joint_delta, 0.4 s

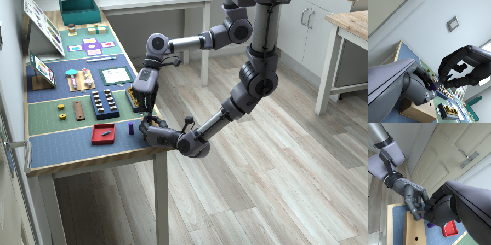R joints -21 1 107 -147 66 118, 297 -82 120, -2 0 -100, 58 81 -1, 4, tips 15 37 124, 21 55 125, 5 56 126, -12 41 58, -27 39 53. L joints -10 -9 56 119 -56 -58, 299 -79 75, 14 -99 0, -99 -14 0, 9, tips 15 -34 124, 21 -59 126, 5 -59 124, -12 -43 55, -28 -40 51. Torso joints 707. Base. Camera 444 1184 854, -18 -83 -53, -98 21 1

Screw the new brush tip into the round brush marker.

R428437560339365744496t501513495i499493497m500493497r500501499l500500499 L499500500501501499491t502475490i499515494m500512494r500500500l500500500
